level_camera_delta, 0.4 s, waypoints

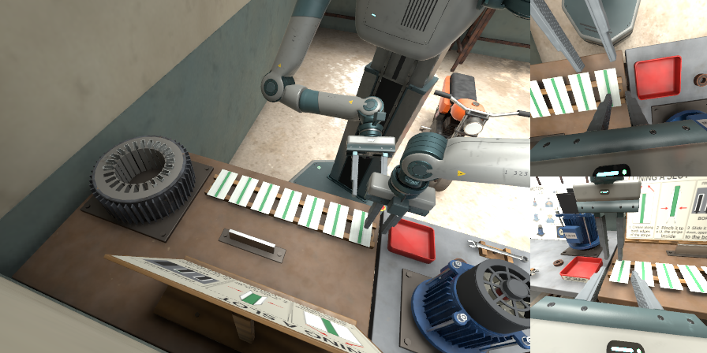R 300 600 435, -13 39 -91, -96 17 21, 60. L 301 607 339, 0 100 1, 94 0 -35, 32. Base. Camera 670, 2 77 63, 100 -2 0

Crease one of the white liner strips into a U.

R510535493510515518500 L500506500500500500500 B500500500
